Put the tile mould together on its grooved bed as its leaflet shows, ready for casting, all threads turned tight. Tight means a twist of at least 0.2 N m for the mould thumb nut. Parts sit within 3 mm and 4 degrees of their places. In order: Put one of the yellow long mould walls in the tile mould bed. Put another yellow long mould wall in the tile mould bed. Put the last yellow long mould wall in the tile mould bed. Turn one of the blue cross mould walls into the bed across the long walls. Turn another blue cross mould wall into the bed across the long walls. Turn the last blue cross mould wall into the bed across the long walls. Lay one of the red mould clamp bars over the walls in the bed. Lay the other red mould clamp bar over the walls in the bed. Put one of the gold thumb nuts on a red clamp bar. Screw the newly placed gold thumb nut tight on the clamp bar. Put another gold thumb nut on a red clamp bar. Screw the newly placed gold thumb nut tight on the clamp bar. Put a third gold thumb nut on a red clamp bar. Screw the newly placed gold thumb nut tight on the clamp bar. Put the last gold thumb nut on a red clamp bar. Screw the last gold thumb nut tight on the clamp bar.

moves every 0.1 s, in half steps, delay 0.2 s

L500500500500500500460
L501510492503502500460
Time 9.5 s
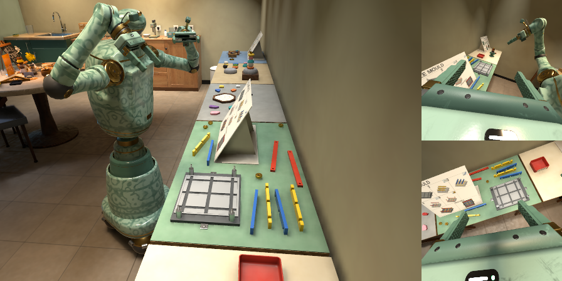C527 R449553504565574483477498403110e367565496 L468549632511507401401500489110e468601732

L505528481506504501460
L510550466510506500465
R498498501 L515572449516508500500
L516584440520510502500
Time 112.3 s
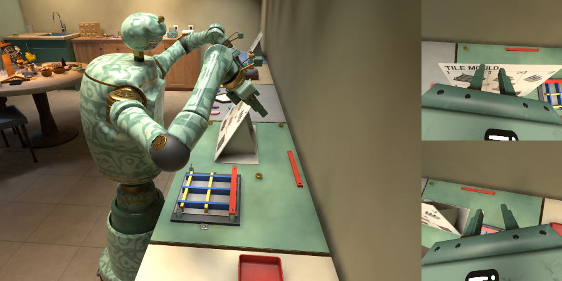C527 R537580460561577519529500404040e475579400 L539579585561577479467500405031e463556653

B493518436
B493519430
B493521426
B492522424
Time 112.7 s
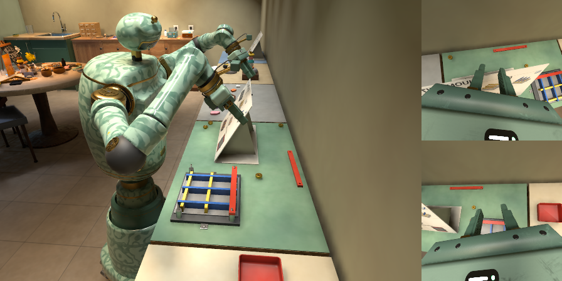C527 R521580446564577507511500401040e450579397 L546579568556577468450500413031e483556649

B492523421
R499498501 B492523419
B492523418
B492523418
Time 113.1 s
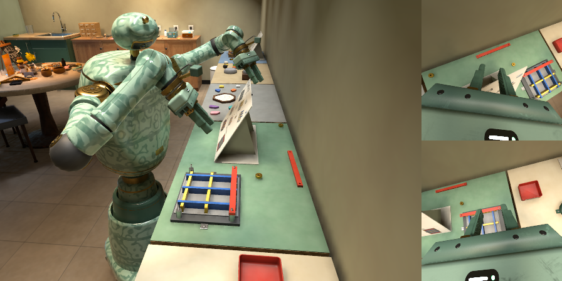C527 R496580432564577492487500401040e416579401 L549579545547577456431500427031e507556639

B492523419
B492523420
B492522423
B492521426
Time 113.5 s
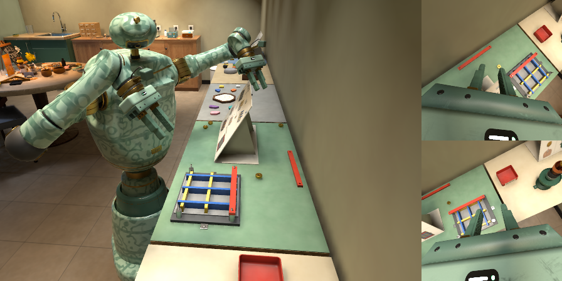C527 R467580424560577476463500407040e382579414 L547579520535577446415500447031e529556622

B493520431
B494518435
B494516441
B494515447
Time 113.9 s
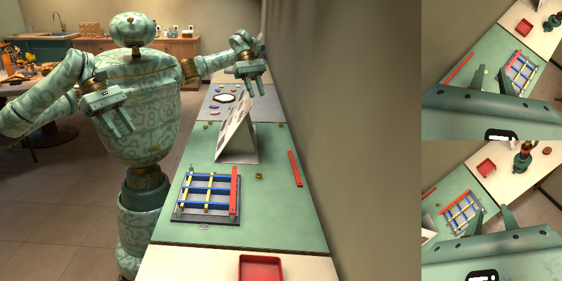C527 R440580423553577464443500418040e355579433 L539579499522577440406500467031e545556602

B495513453
B496511460
B496509467
B497507475
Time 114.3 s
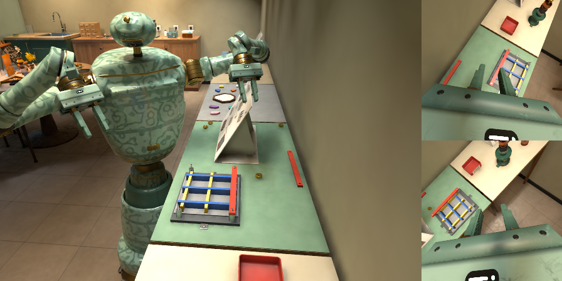C527 R422580426547577456431500427040e338579450 L532579486512577437402500482031e554556585

B498505484
B499503492
hold
hold
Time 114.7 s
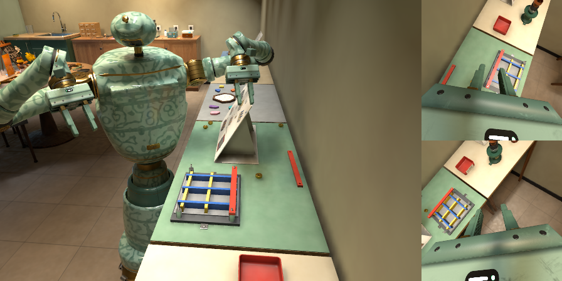C527 R414580428544577453427500432040e331579459 L528579480508577436401500489031e557556576

hold
hold
E508499
E529495
E559489
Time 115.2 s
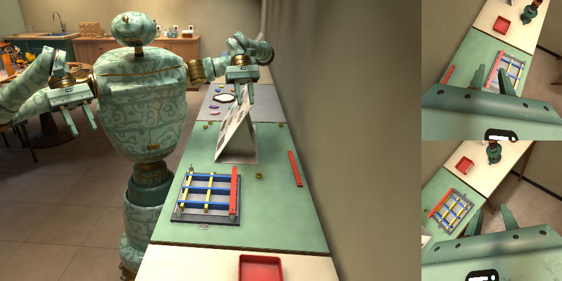C527 R414580428544577453426500432040e331579460 L528579480508577436401500489031e557556576

E592483
E620479
E639475
E648474
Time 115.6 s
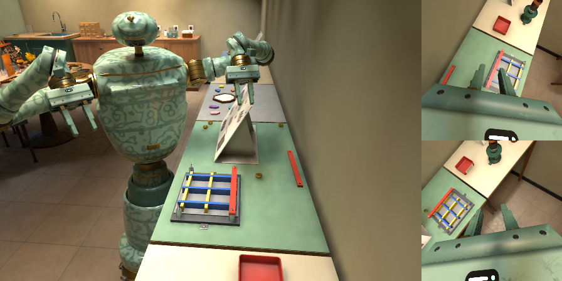C527 R414580428544577453426500432040e331579460 L528579480508577436401500489031e557556576

E647474
E634476
E612480
E581485
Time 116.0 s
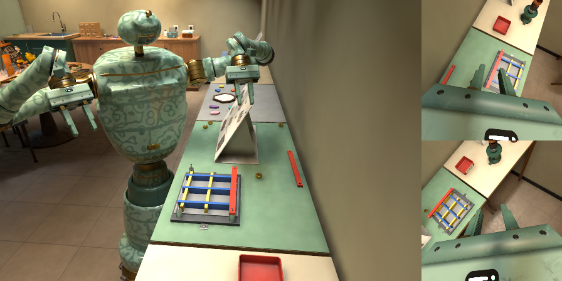C527 R414580428544577453426500432040e331579460 L528579480508577436401500489031e557556576

E547491
hold
hold
hold
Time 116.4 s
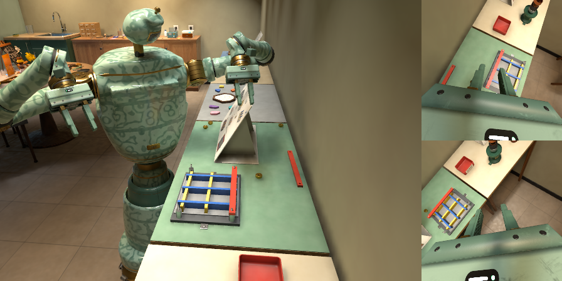C527 R414580428544577453426500432040e331579460 L528579480508577436401500489031e557556576

hold
hold
hold
L513514506500500500540
L529532511500502500540
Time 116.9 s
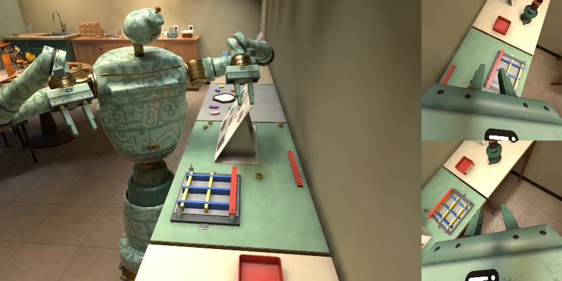C527 R414580428544577453426500432040e331579460 L528579480508577436401500489031e557556576

L548550517502504499540
L562564520503506501520
L569572522503506501500
L573574525502506499500
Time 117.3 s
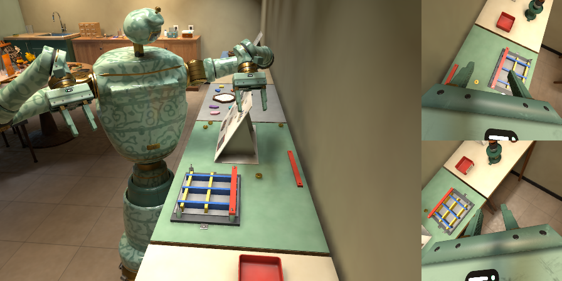C527 R414580428544577453426500432040e331579460 L536588482506577437400501491086e558561581

L573572525502506499500
L571574527504506499500
L567578533504506501500
L560580538503506501500
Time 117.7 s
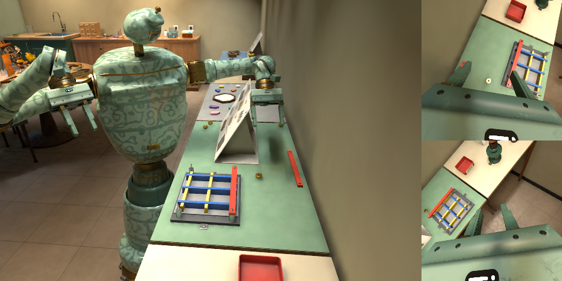C527 R414580428544577453426500432040e331579460 L552604488503578438400500496086e558570592

L553582542502506499500
L548582546504506499500
L547582547504506499500
L547582547502506499500
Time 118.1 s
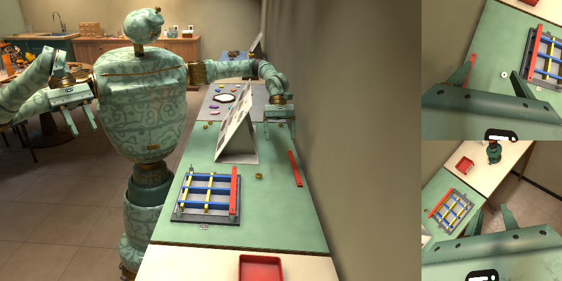C527 R414580428544577453426500432040e331579460 L565622496500580440400500501086e556575600

L546580545503506501500
L542576540503506501500
L534558528
L524536519
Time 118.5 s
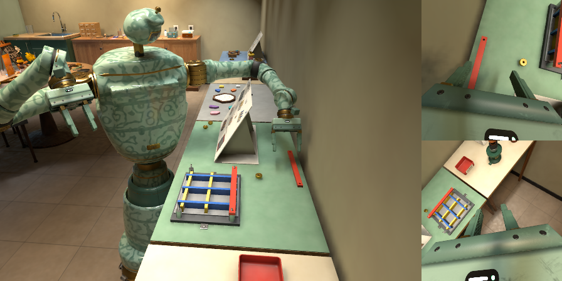C527 R414580428544577453426500432040e331579460 L575640506496581441400500506086e555577604

L510516509
L501504504
hold
hold
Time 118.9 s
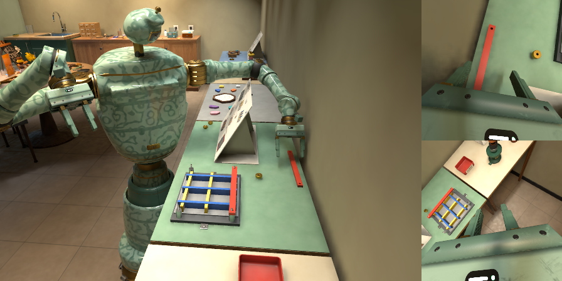C527 R414580428544577453426500432040e331579460 L579647509496581441400500507086e555578604

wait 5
L499500498
hold
L498498501502502499500
L498498501
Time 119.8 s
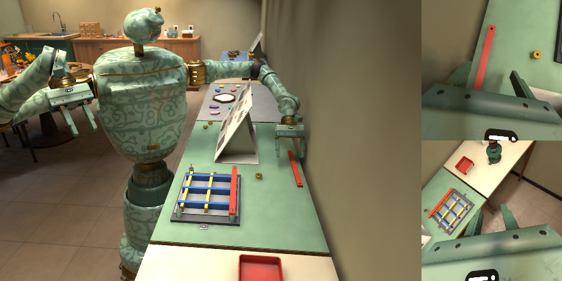C527 R414580428544577453426500432040e331579460 L579647509496581441400500507086e555578604

L500498500500500500500
L498502501
L497514503498502501500
L496526508498506501500
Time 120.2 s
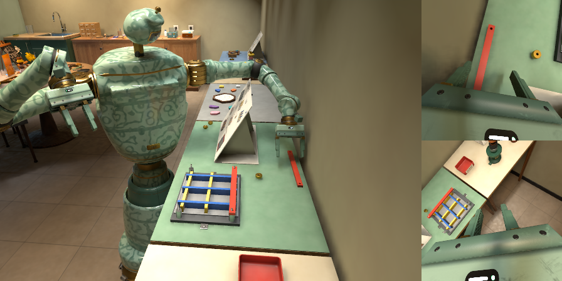C527 R414580428544577453426500432040e331579460 L579647509496581442400500507086e555578604

L496536508
L498540505500502500500
L499534503
L498524501
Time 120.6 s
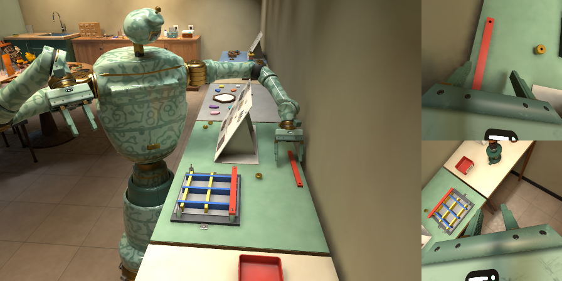C527 R414580428544577453426500432040e331579460 L578654510494581442400500510086e555579603

L498514501
L501504502
hold
L500498500500500500460
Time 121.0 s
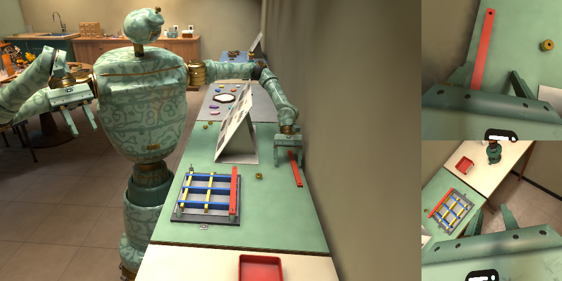C527 R414580428544577453426500432040e331579460 L578659510494581442401500510086e556579600

L500500500500500500460
L498500501500500500460
L498500501500500500460
L498500501500500500462
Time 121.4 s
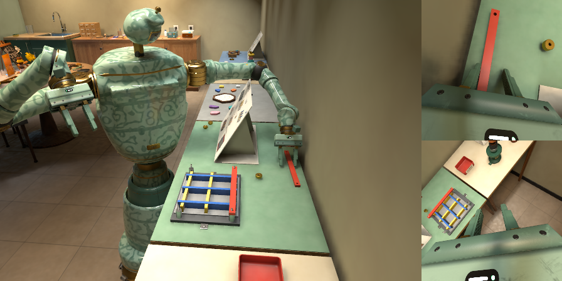C527 R414580428544577453426500432040e331579460 L578659510494581442401500510038e556579600

hold
hold
hold
L494482496
L487464488
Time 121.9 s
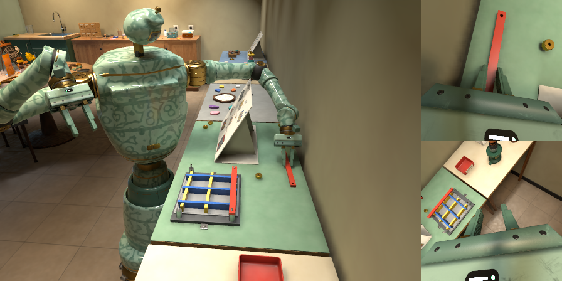C527 R414580428544577453426500432040e331579460 L578659510494581442401500510020e556579600

L466456465499502498500
L446456443500504500500
L436460429500506500500
L434464422498506501500
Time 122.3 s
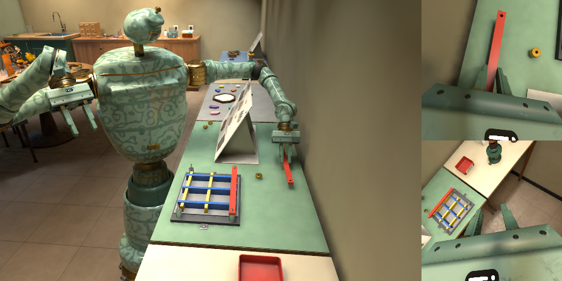C527 R414580428543577453426500432040e331579460 L573652505494581442401500511020e556579601

L435466419498506501500
L439466418498508501500
L441464419498508501500e508488427
L439462420498508501500
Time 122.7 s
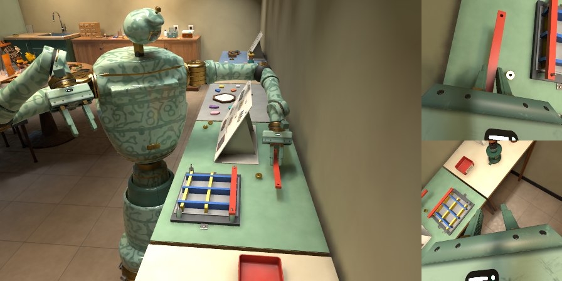C527 R414580428543577453426500432040e331579460 L558644487490581442401500516020e559578590

L434460424499508498500
L428462430499506498500
L418464438498508501500
L412470449498508501500
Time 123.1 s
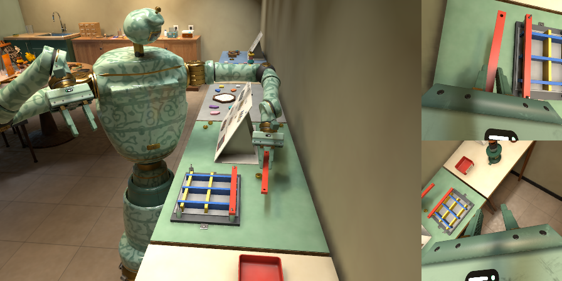C527 R414580428543577453426500432040e331579460 L545636470487581443402500522020e560576573

L406476457500508500500
L400482464500508500500e483486436
L395492468498508501500e478488433
L396500471498508501500
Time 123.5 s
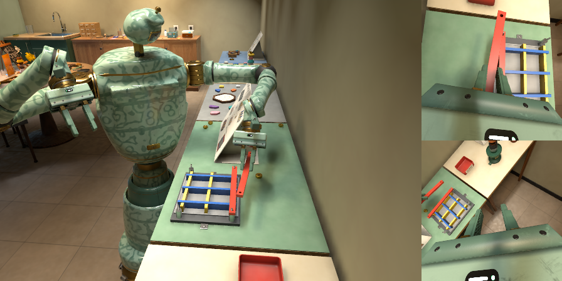C527 R414580428543577453426500432040e331579460 L525631459484581444404500527020e557574559

L397506473500510500500
L397510473500510500500
L398512471498508501500
L398512471498508501500
